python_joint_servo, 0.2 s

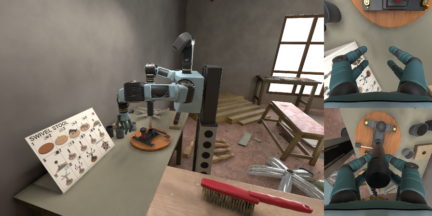R joints 102 28 -82 126 -74 95 -61, 300 -37 333, 0 0 -100, 94 -34 0, 24, tips 20 -19 130, 19 21 131, -19 22 131, -19 -21 131. L joints 99 34 -115 103 -87 69 -145, 453 120 161, 0 0 -100, -85 52 0, 46, tips 19 31 131, 19 -31 131, -19 -31 131, -19 31 131. Torso joints 657. Base. Camera 139 1064 670, 6 -94 -34, -100 -7 2
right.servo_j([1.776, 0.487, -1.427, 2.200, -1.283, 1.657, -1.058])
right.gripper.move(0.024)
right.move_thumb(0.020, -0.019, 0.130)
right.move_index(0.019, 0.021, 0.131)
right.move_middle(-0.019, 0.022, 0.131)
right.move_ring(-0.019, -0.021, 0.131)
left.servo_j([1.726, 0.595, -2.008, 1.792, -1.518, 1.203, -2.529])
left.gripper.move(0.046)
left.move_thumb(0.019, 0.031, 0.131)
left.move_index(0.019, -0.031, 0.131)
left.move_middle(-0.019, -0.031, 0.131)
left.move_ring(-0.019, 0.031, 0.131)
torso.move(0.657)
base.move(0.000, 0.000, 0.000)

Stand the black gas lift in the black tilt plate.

right.servo_j([1.779, 0.486, -1.423, 2.198, -1.278, 1.660, -1.058])
right.gripper.move(0.010)
right.move_thumb(0.018, 0.009, 0.116)
right.move_index(0.021, -0.023, 0.102)
right.move_middle(-0.018, -0.023, 0.101)
right.move_ring(-0.018, 0.023, 0.101)
left.servo_j([1.726, 0.595, -2.009, 1.794, -1.520, 1.202, -2.528])
left.move_thumb(0.019, 0.031, 0.130)
left.move_middle(-0.019, -0.030, 0.131)
left.move_ring(-0.019, 0.031, 0.130)
